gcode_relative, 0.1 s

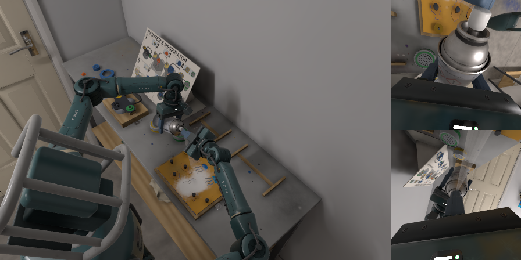R 479 218 204, 3 94 -35, -86 -15 -48, 0. L 471 319 148, -25 -7 -97, -97 8 24, 66. Base. Camera 86 -356 1049, 39 51 -77, 79 -61 0

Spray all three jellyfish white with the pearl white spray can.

T1 G91 G1 X0.0 Y-1.5 Z-2.7 A1.8 B-0.3 C-0.3 S0.0
T2 G91 G1 X1.3 Y0.0 Z-0.1 A1.7 B-0.2 C-0.6 S56.1
